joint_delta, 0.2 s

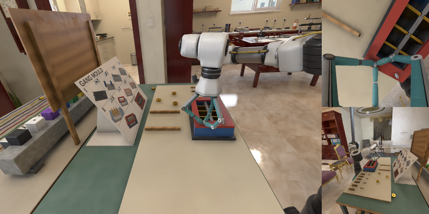R joints 76 65 -58 125 -93 105 68, 409 -243 52, 4 -1 -100, -98 21 -4, 9, tips 0 -9 167, 10 6 168, -10 6 167. Torso joints 257. Base. Camera 605 230 417, -8 -88 -47, -99 12 -6

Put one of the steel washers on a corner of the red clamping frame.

R501500500499500501500501t500499500i500501501m499500501
